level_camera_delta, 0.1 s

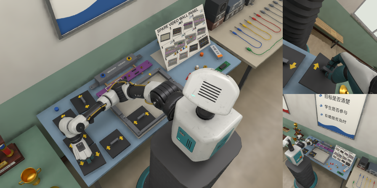R -278 1271 486, 0 100 1, 54 1 -84, 7, tips 15 37 125, 23 59 125, 6 59 126, -9 41 58, -21 40 53. Base. Camera 1367, -1 82 57, 100 1 0

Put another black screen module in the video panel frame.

R497498494499531500493t501515495i499493498m500492497r499501499l500500499 B500500500
